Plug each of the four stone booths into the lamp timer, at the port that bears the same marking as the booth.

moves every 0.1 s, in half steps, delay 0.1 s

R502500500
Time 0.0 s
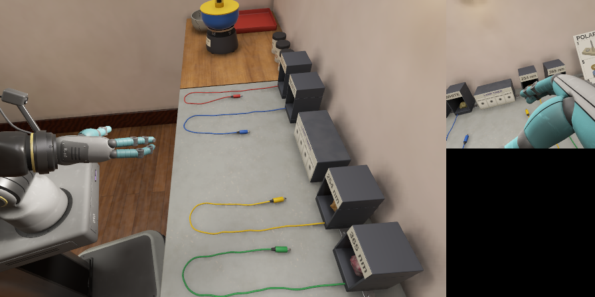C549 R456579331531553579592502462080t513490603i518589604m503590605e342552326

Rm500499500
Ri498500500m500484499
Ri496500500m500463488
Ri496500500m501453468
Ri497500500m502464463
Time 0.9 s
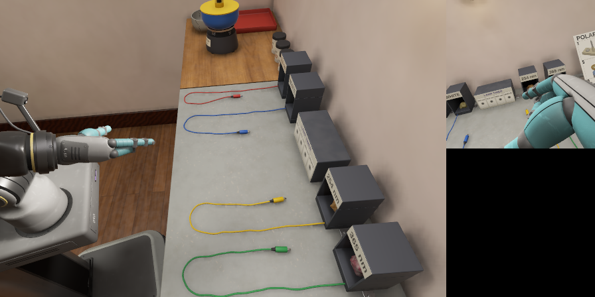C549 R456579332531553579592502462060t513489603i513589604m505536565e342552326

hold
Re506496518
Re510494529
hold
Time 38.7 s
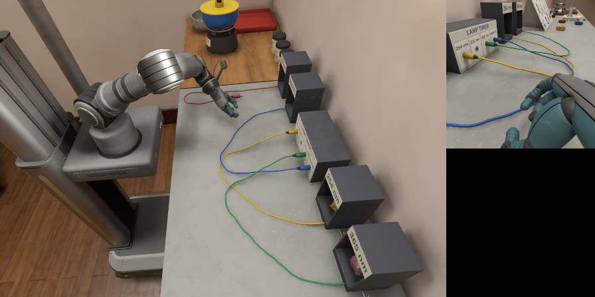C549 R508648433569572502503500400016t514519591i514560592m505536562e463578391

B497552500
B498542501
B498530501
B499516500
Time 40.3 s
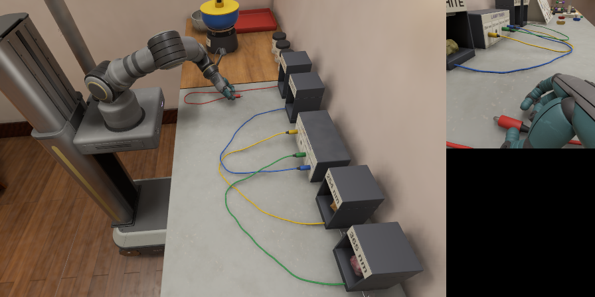C549 R509654453568573501502500400016t514519591i514560592m505536562e463582413

R508518500t501505500i501495500
R504512499
Ri501495500
R500504498t500502500i500495500
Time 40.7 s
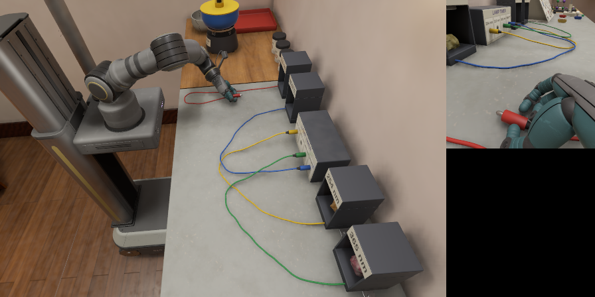C549 R509656453568573501502500400009t515524591i515554592m505536562e464583413

Rt500501500i500495500
Rt499497500i500495500
Ri501495500
Ri501495500
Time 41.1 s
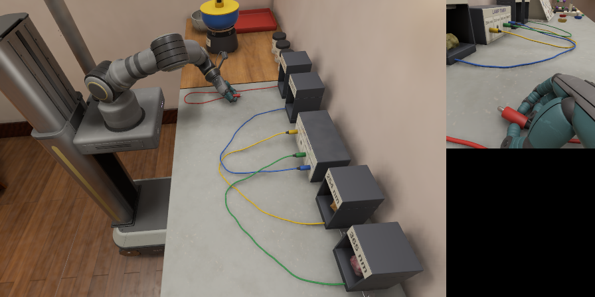C549 R509656453568573501502500400007t514522591i515548592m505536562e464583413

Rt500498500i501495500
Ri501495500
Rt500504499i500497498
Rt501510497i501493495m500500498
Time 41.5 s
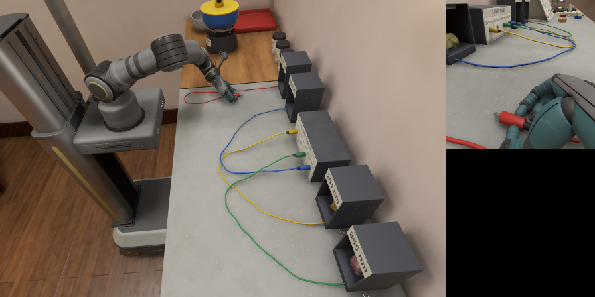C549 R509656453568573501502500400006t514522591i516545592m505536562e464583413

R500496498t501514495i502490493m500500497
R503484495t501511496i502491494
R507468487t501512495i503489493m500500497
R513446476t501513493i503487491m500500497
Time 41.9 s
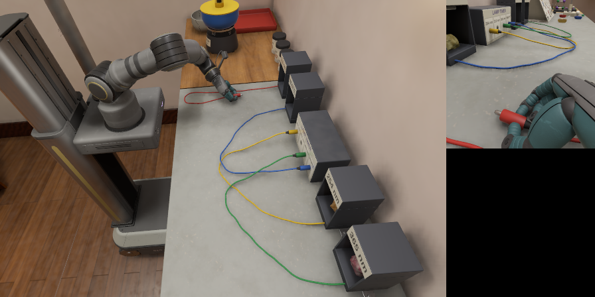C549 R510653452568573501502500400003t515525591i516545592m505537558e463582412

R518428463500500502500
R525422440t501511495i503488492m500500497
R534428417499500504500t501507496i502491494
R541448398501500504500m500500498
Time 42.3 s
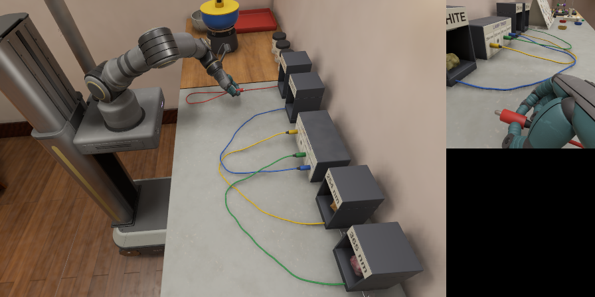C549 R513643445567574501502500400003t515525591i516546592m505537555e457575405

R544468385501500504500m500500498
R545484377499500504500
R546494375499500504500
R546498375499500504500t500507497m500501499
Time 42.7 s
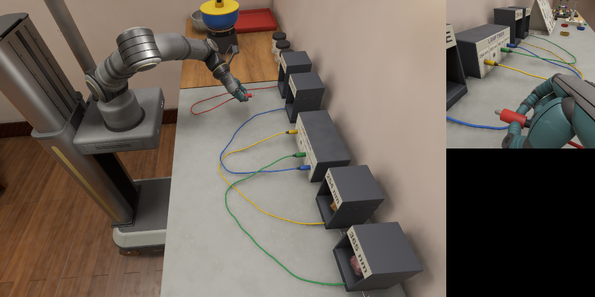C549 R521639424565576501502500400003t515526590i516546592m505537553e448571393

R546498375
R546498373499500504500
R546500373
R546500373499500504500
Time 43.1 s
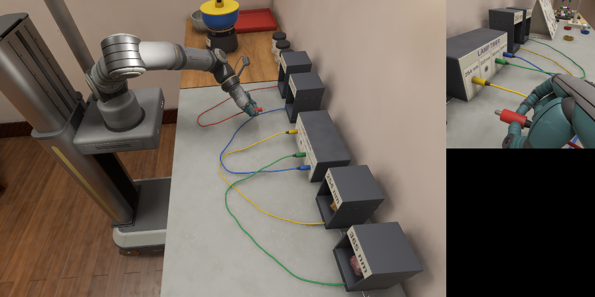C549 R527639406564577501502500400003t514526590i516546592m505538553e442571386

R548502375
R555506381499498504500t501508496i502489493
R563516391
R570528415499500504500t501510495i502488492
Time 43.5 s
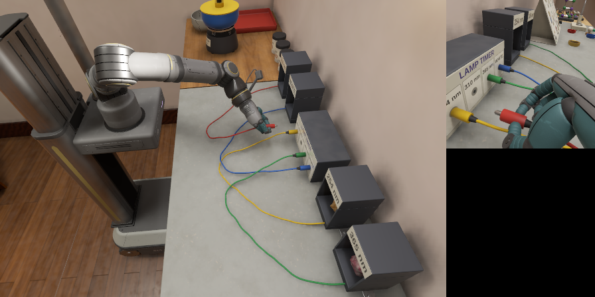C549 R537641385562579502503500400003t514526590i517546592m505538553e440574381

R572538444t501512494i502486490
R565540473t502514493i503484489
R553536491t502515491i503483487
R533524499500500500500t502517490i504482485
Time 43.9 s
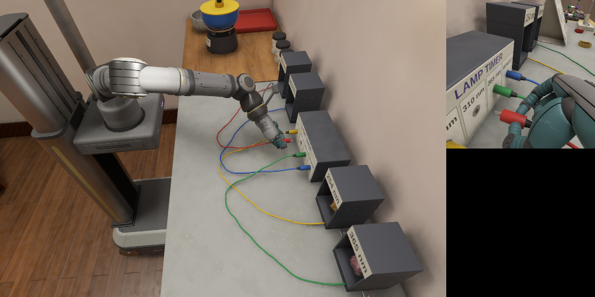C549 R547647380561579501502500400003t514526590i516546592m505538553e446582381

Rt502516491i504483487
Rt502511495i503487491m500500499
Rt501506497i502491494
hold
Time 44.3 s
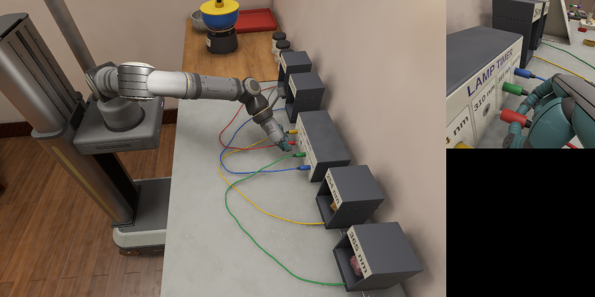C549 R548648380561579501502500400003t515526590i515546592m505538552e448584381

hold
R504500501i502490494
R507502504
R512502503
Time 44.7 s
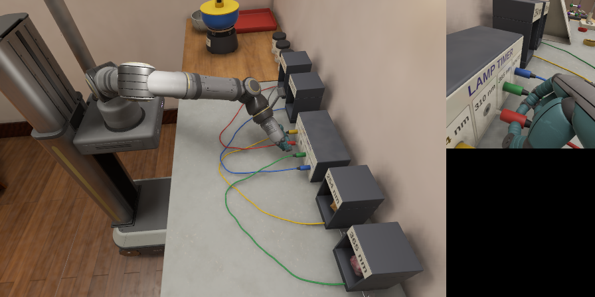C549 R549648380561579501502500400003t515526590i517546592m505538552e448584381

R512500503
R512498501
R512498503500502500500
R512500503500504500500
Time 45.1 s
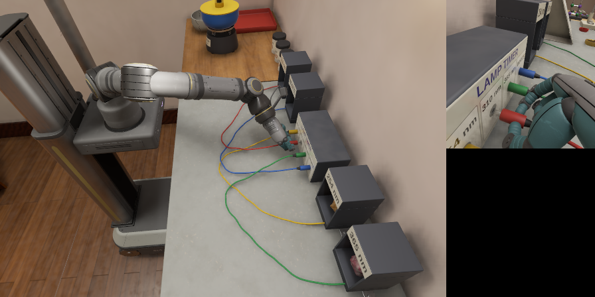C549 R551648381561579501502500400003t515526590i517546592m505538552e450585382

R512500501500506500500
R516500501t501507496i501489493m500500501
R518498502t502509495i501487491
R521498505t503511494i502486490
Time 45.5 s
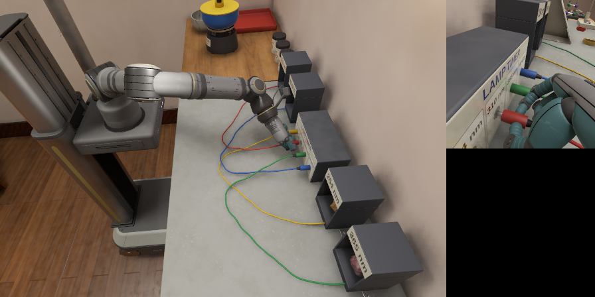C549 R552648380561580500499500400003t513526590i516546592m505538553e452587384

R523498507t504513494i503484489
R525498508500500500500t504515493i503483488
R527500508t505517491i504482486
Ri504482487
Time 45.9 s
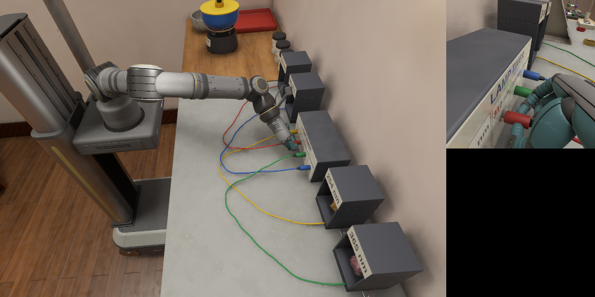C549 R554648380560580499499500400002t510527589i516546591m505538553e453588385

hold
Rt506516491
hold
hold
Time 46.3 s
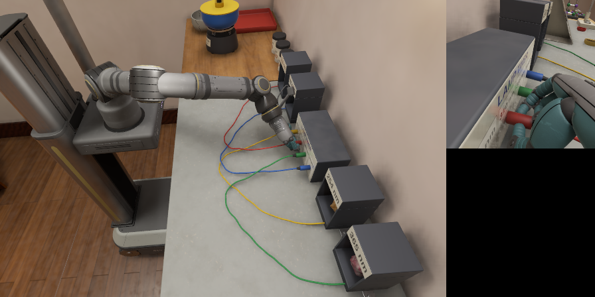C549 R555648381561580499499500400002t510527589i516546591m505538553e454588385

hold
R507500506
R501500504500496500500
R497500503
R495500503500496500500
hold
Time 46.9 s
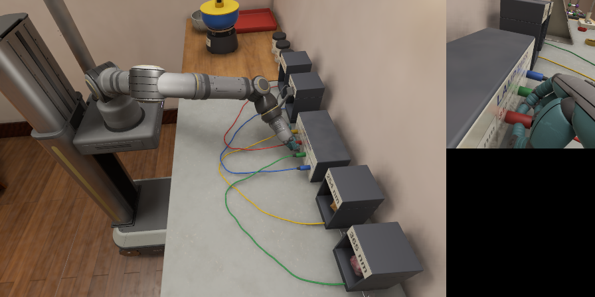C549 R554648381561579500500500400002t511527590i516546592m505538553e453588384

hold
hold
hold
R501498504t502509496i502490494
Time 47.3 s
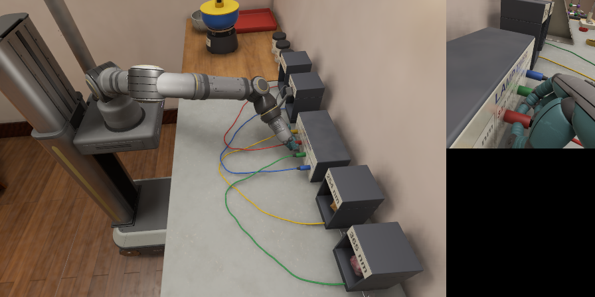C549 R554648381561580500500500400002t512527590i516546592m505538553e453588384

R503498503t499500500i500499500
Rt500499500i500501500
Rt500498500i500501500
Rt501498499i500501499
Rt500497499i500501499
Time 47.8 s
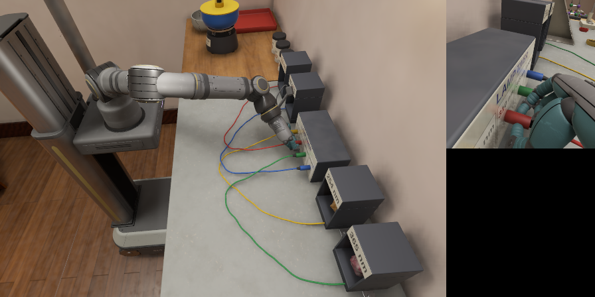C549 R554648381561579500501500400006t512525590i515549592m505538553e453588384

Rt501492500i499509499m500499503
Rt501495500i499510499m500500505
Rt502499501i499506500m500500505
R493490503t502497501i499505500m500500505
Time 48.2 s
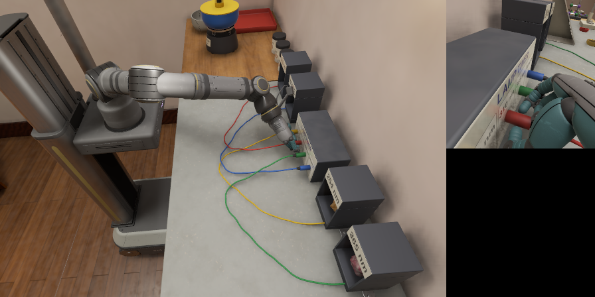C549 R554648381561579500501500400014t512521589i514557591m505537556e453588384

R484476500t502496501i500502500m500499505
R469460499t501495501m500499505
R456444496500498498500m500500502
R440430495501498496500t500501500m500500501
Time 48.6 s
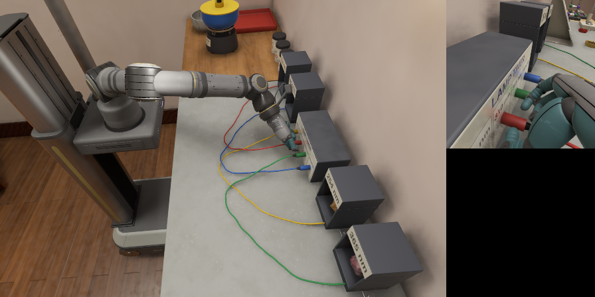C549 R551643381561579501501500400018t514517591i514560591m505536562e449583383

R426418494501496494500
R415414494499496494500
R407414494500496492500
R407418494500496492500
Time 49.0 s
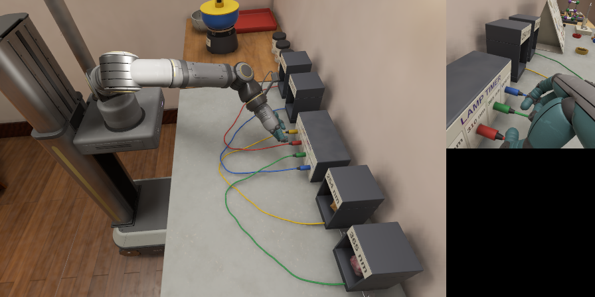C549 R538630380564577502503500400017t514519591i514560591m505536562e435572379

R411422493502496492500
R421432495501496494500
R435444496499496496500
R455462498
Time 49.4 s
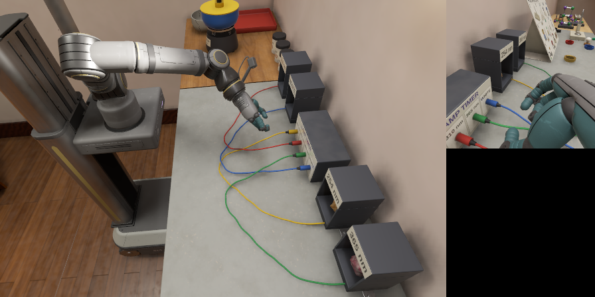C549 R525618379567574504505500400016t514519591i514560591m505536562e419563380

hold
R490492500500498500500
hold
hold
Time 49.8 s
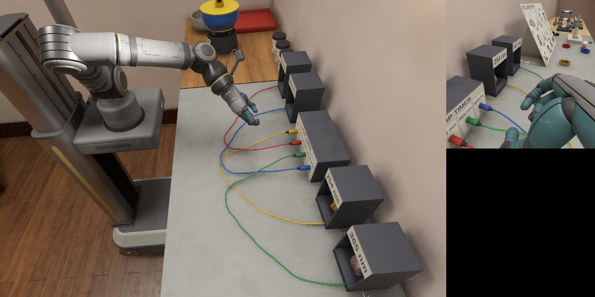C549 R522615379568574504506500400016t514519591i514560591m505536562e415561381

hold
hold
hold
hold
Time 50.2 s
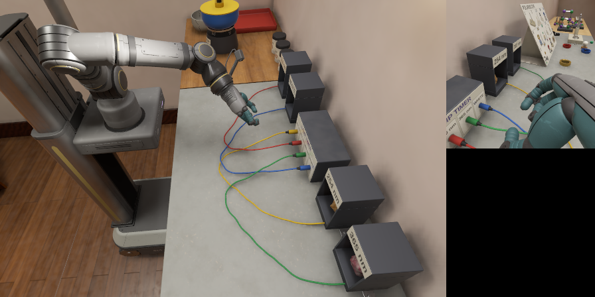C549 R522615379568574504507500400016t514519591i514560591m505536562e415561381

hold
hold
hold
hold
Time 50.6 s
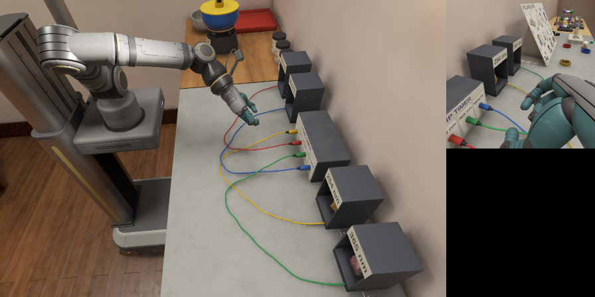C549 R522615379568574504507500400016t514519591i514560591m505536562e415561381

done
